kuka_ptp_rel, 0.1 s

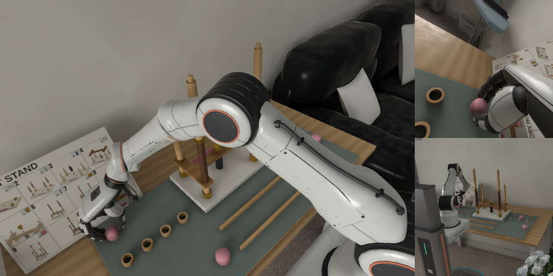R joints -21 50 82 42 42 -103, 668 363 43, 0 0 -100, 30 95 0, 38, tips 21 35 177, 34 95 178, 9 94 178, -14 58 94, -30 56 84. Torso joints 496. Base. Camera 84 351 781, 62 -45 -65, -65 -76 -9

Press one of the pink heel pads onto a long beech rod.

PTP_REL {A1 0.01, A2 -0.91, A3 0.15, A4 -0.93, A5 0.55, A6 0.82}
GRIP(20.9)
SET_thumb({thumb_x 0.4, thumb_y 4.3, thumb_z -1.2})
SET_index({index_x 0.0, index_y -2.1, index_z -0.4})
SET_middle({middle_x 0.0, middle_y -2.1, middle_z -0.9})
